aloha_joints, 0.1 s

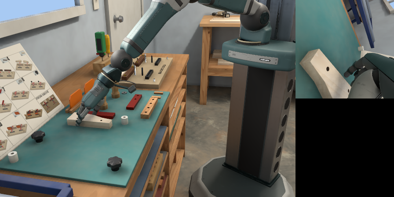R joints 19 62 72 1 -42, 757 -251 834, 11 -47 -88, 97 24 0, 46, tips 15 5 124, 15 89 126, 6 44 75. Torso joints 636. Base. Camera 1238 547 1284, -65 -66 -39, -70 71 -3
[0.330, 1.089, 1.251, 0.009, -0.738, 0.48, 0.015, 0.005, 0.124, 0.015, 0.089, 0.126, 0.006, 0.044, 0.075, 0.636, 0.000, 0.000, 0.000]

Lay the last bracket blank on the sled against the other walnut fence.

[0.329, 1.096, 1.250, 0.001, -0.738, 0.48, 0.015, 0.004, 0.124, 0.016, 0.089, 0.125, 0.006, 0.044, 0.075, 0.636, 0.000, 0.000, 0.000]
